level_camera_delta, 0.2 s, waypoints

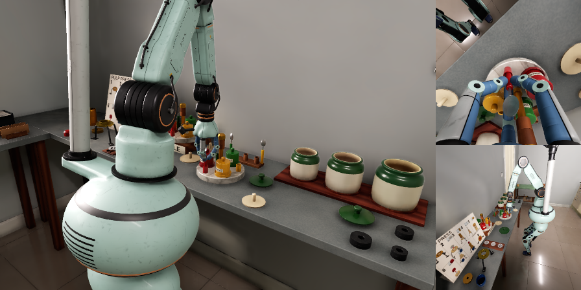R -38 470 1093, -1 100 3, 23 -3 97, 7, tips 0 -10 146, 11 6 146, -11 6 146. Base. Camera 1322, 1 36 93, 100 -2 0

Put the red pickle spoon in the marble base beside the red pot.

R500511500500500500493t500506498i492495495m509497496 B500500500
